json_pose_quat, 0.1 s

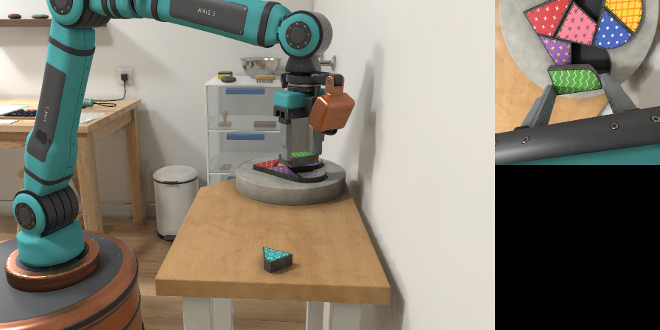R 740 -351 93, 0 0 -100, 87 49 0, 67. Camera 601 -1197 329, 3 95 -30, 100 -4 0
{"arm": {"position": [0.740, -0.351, 0.093], "rotation": [0.001, 0.504, 0.864, 0.000], "gripper": 0.067}}

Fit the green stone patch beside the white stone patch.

{"arm": {"position": [0.757, -0.327, 0.088], "rotation": [0.000, 0.605, 0.796, 0.000], "gripper": 0.061}}
